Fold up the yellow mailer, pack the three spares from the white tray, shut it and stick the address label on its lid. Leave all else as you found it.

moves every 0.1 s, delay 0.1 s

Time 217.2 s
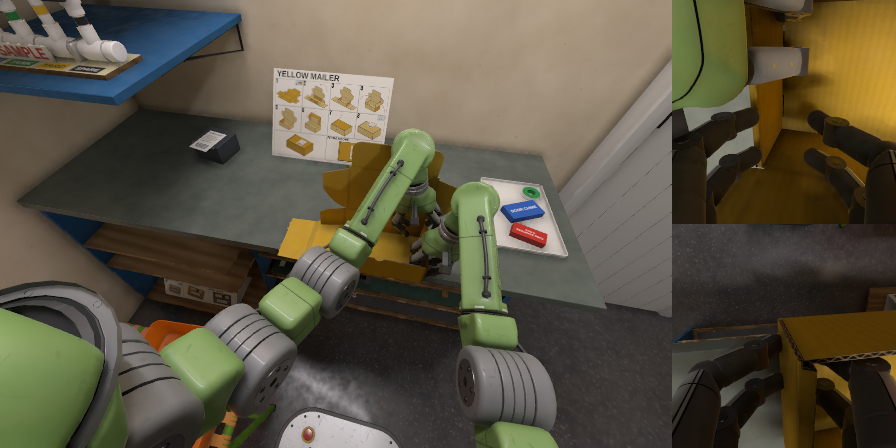C550 R559657346484599504404483520004t519494645i518513644m482513644r482494646e558609268 L555643367524597501405523521038t518526646i518472647m482473647r482526647e497608308 E514550

R499502499 L496513500
R499502499499499499500 L495514500i500510498
R499502499499499498500 Li500511498
R499502499499500498500 L495514499m500504500
R499502499499500497500t500515493i500468480m500468480 L495513499500500503500
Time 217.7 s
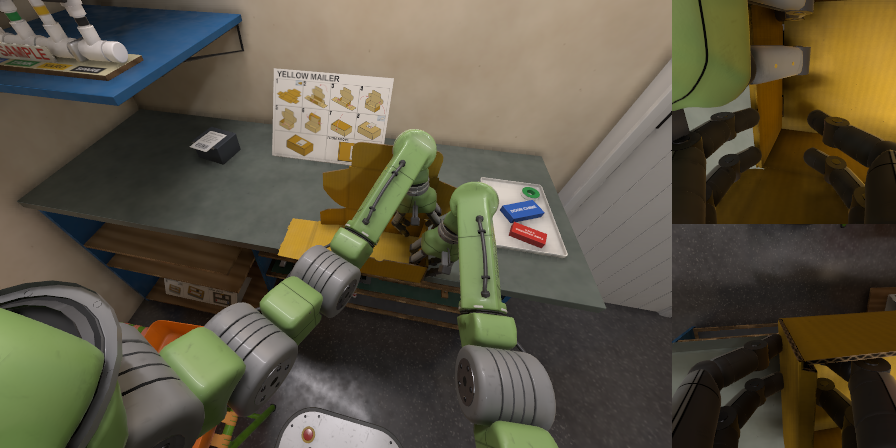C550 R559658346486599503403486520003t519494645i518513644m482513644r482494646e558609269 L555643368524597500405524521038t518526646i518472646m482473647r482526647e497608309 E514550

R499503499499500497500 Li500512499
hold
Lm500505499
Li500513499
Lm500506499
Rt500513494i499472483m500471483r499524487
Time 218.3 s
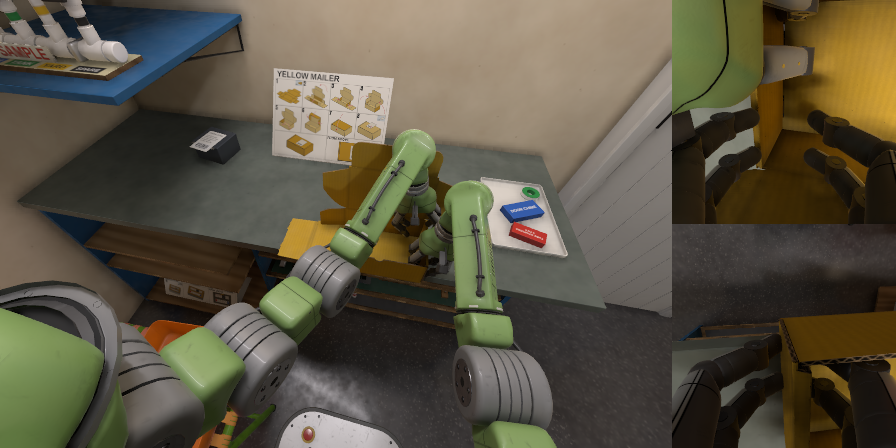C550 R559657346490599503403489521004t518494645i518513644m482513644r482494646e557609269 L555643367525597500405524521038t518526646i518472646m482473647r482526647e497608309 E514550

R500503499499499500500t500508497i499478488m499477488r499518492 Li500513499
Rt500506498i500483491m500482491r499513495 Li500514499m500506499
Rt500504498i500487494m500486494r499510496
R500503498499500499500t500504499i500490496m500489496r500509497 Lm500507499
Rt500503499i500492497m500491497r500508497
R500504499499500499500t500502499i500493497m500493497r500506497 Li500515499
